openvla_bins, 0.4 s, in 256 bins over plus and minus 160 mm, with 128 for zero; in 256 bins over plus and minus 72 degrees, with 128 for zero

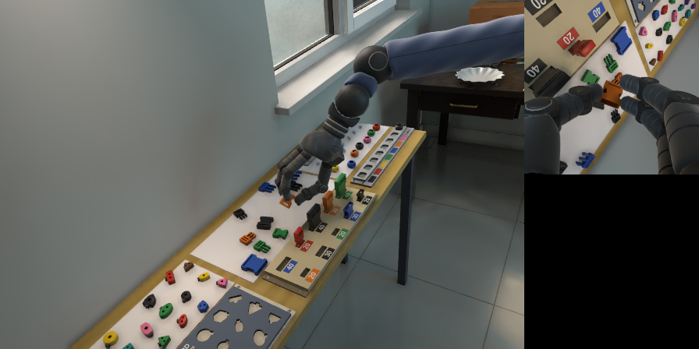R 78 48 962, -49 83 26, -83 -36 -41, 21, tips 0 -22 177, 15 19 178, -15 22 178. Base. Camera 691, -16 -84 -53

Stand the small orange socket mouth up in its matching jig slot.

138 177 82 172 96 91 9 128 128 128 128 128 128 128 128 128 128 128 128
